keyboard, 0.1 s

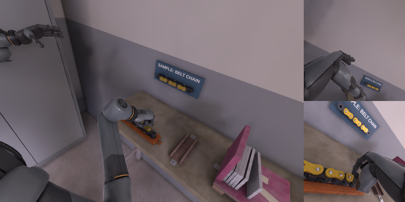R 27 511 484, 21 97 11, 85 -24 46, 0, tips 15 43 105, 24 49 108, 6 45 64, -13 42 57. L -457 202 699, 96 19 -22, -28 39 -88, 96, tips 17 13 122, 29 -106 123, 6 -107 125, -18 -107 121. Base. Camera 568, 6 60 80, 99 -10 0

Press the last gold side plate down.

R> d2 f8 s1 thumb 0 4 -2 index -1 -4 -2
